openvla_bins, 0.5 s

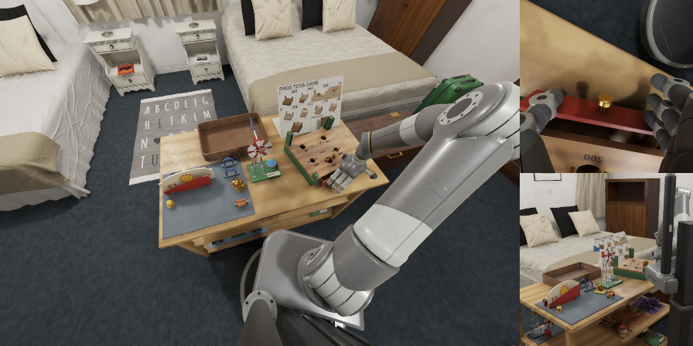R 435 31 904, 1 53 85, -78 54 -33, 120, tips 0 -74 175, 30 69 178, 0 70 178, -30 71 178. Camera 837, 0 -53 -85

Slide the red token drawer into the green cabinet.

121 116 135 129 128 128 199 128 130 128 128 128 128 128 128 128 128 127 129
